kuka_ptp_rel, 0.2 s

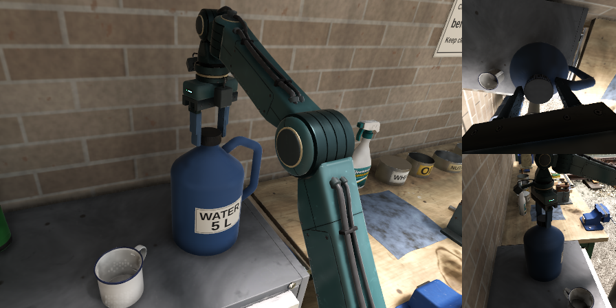R joints -2 29 48 0 102 -19, 504 21 273, 0 0 -100, 36 -93 0, 63. Camera -43 244 548, 78 -40 -47, -42 -91 7

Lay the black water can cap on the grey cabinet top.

PTP_REL {A1 0.03, A2 -0.04, A3 0.08, A4 -0.60, A5 -0.09, A6 20.73}
